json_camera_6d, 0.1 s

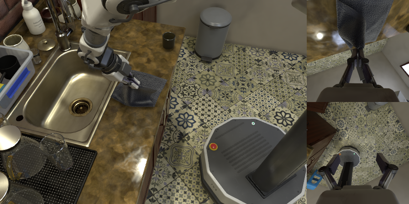R 431 -737 1202, 0 60 80, 86 -41 31, 96. L -66 -63 884, 47 39 79, 32 -91 26, 3. Camera 1569, 1 -60 -80
{"right": {"position": [0.431, -0.737, 1.202], "rotation": [-0.511, -0.688, 0.516, 0.860, -0.406, 0.309], "gripper": 0.096}, "left": {"position": [-0.066, -0.063, 0.884], "rotation": [-0.823, -0.133, 0.553, 0.320, -0.912, 0.258], "gripper": 0.003}}

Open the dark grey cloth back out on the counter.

{"right": {"position": [0.431, -0.737, 1.202], "rotation": [-0.511, -0.688, 0.515, 0.860, -0.406, 0.310], "gripper": 0.096}, "left": {"position": [-0.069, -0.054, 0.881], "rotation": [-0.825, -0.107, 0.554, 0.322, -0.895, 0.307], "gripper": 0.000}}
